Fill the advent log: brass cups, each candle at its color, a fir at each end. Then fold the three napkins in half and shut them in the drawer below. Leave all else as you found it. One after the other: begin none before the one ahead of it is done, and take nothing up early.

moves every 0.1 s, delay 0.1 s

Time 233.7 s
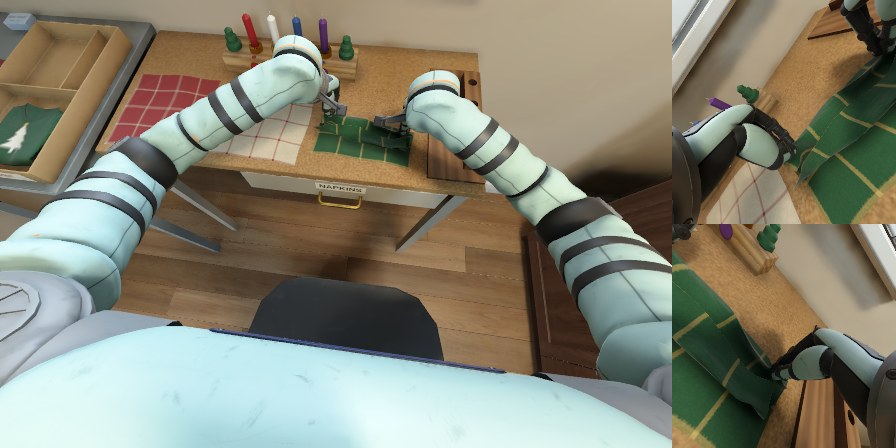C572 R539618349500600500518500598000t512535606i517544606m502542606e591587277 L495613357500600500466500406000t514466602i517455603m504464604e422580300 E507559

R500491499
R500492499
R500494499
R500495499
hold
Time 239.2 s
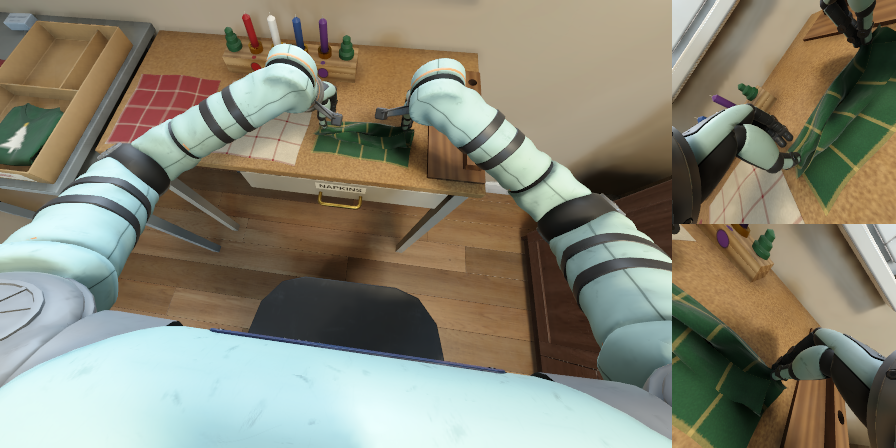C572 R539614349500600500518500598000t512535606i517544606m502542606e591586278 L493612352500600500465500406018t513476604i518446605m504445605e418581298 E507559

L503501509
L502503507500502500500
L502505504
L501507502
L500509500
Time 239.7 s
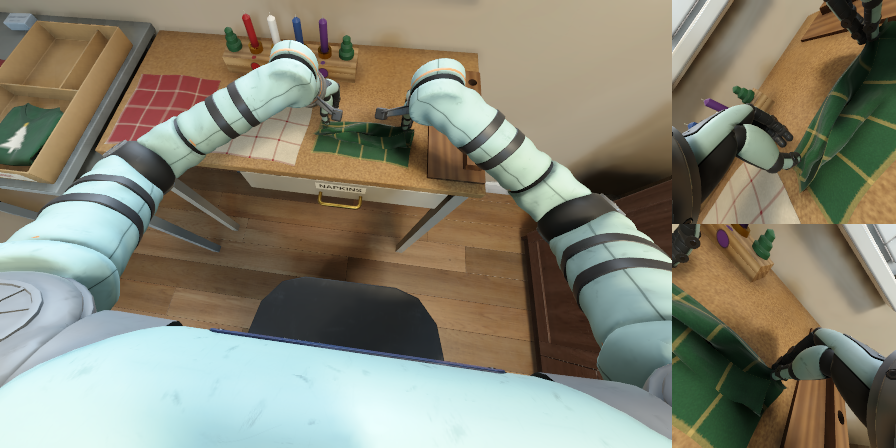C572 R539614349500600500518500598000t512535606i517544606m502542606e591586278 L495614356500600500462500408018t513476604i518446605m504445605e420581299 E507559

L500509499
L500509499
L500508499
L500506499
L500503499
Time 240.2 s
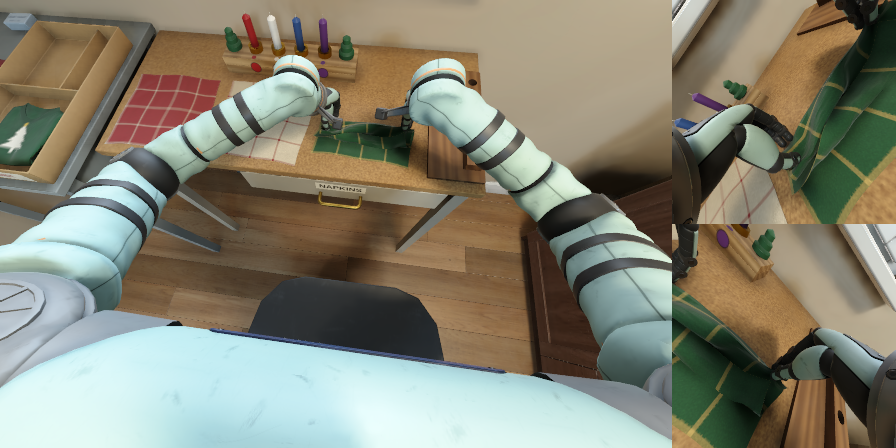C572 R539614349500600500518500598000t512535606i517544606m502542606e591586278 L495620356500600500462500408018t513476604i518446605m504445605e421583297 E507559

L500501499
hold
L500500499
hold
L500500499
Lt500499501i500503500m500502501
Lt500496500i500505500m500504500
Li500505500m500505500
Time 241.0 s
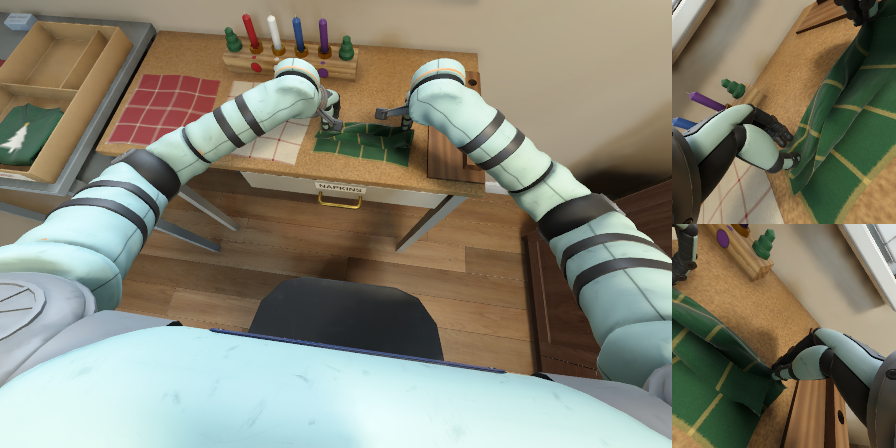C572 R539614349500600500518500598000t512535606i517544606m502542606e591586278 L495621356500600500462500408017t512475604i518446605m504445605e421584297 E507559

Lt500495500i500506500m500506500
Lt501495500i500506500m500505500
Lt500495500i500506500m500505500
Lt500494500i500506500m500505500
Lt500493500i500506499m500505500
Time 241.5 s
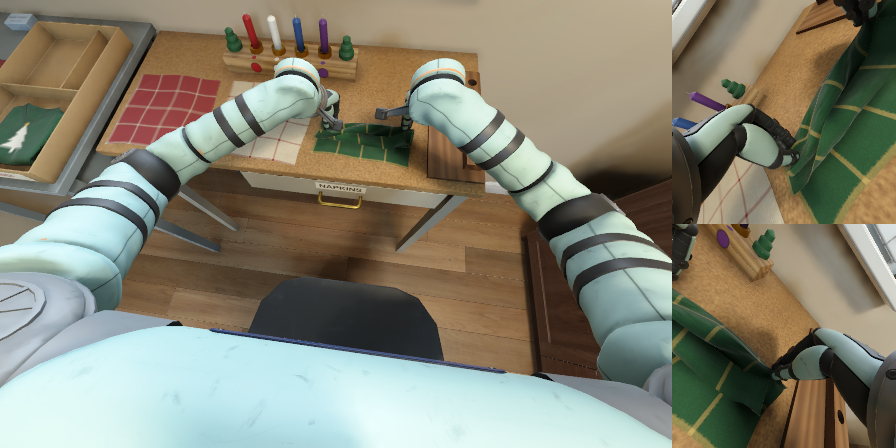C572 R539614349500600500518500598000t512535606i517544606m502542606e591586279 L495621356500600500462500408006t512472605i518454606m504453605e421584297 E507559

Lt500498499i500507498m500505500
Lm500506500
Lt501494498i500502499m500501499
Lt501489498i499504499m500501499
Lt502484496i499506498m500501498
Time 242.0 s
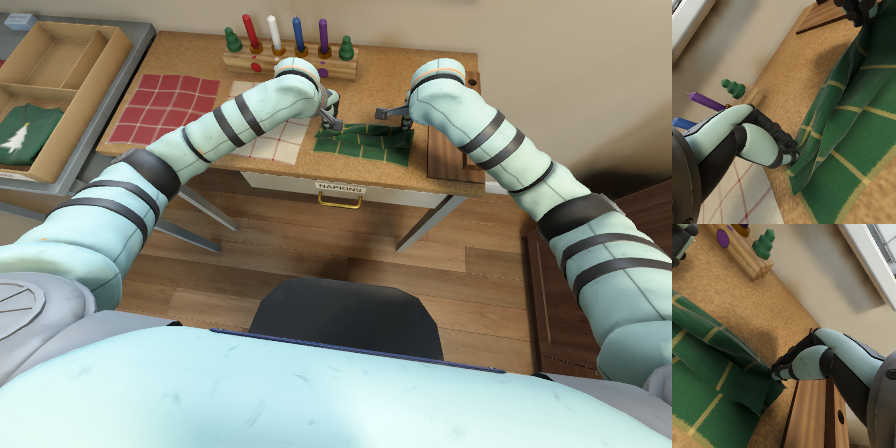C572 R539614349500600500518500598000t512535606i517544606m502542606e591586278 L495621356500600500462500408000t512472605i518460605m503459606e421584297 E507559

hold
hold
Lm500503498
Lt502485495
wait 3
L500499499
L500497499
L500494500
